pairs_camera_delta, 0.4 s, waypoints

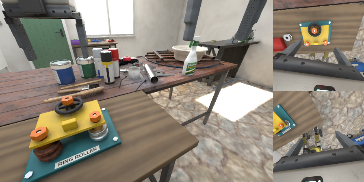R 157 -112 218, 0 87 50, 98 -9 15, 110. L -188 -90 271, 0 87 50, 98 -9 15, 110. Base. Head -10 30. Camera 1120, 0 -87 -50

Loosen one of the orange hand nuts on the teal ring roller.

R: position x=+0 y=+0 z=+0 rotation rx=+0.1 ry=+0.0 rz=+0.0 | L: position x=+0 y=+0 z=+0 rotation rx=+0.0 ry=+0.0 rz=+0.1 | base forward=+0 left=+0 turn_left=+11.2
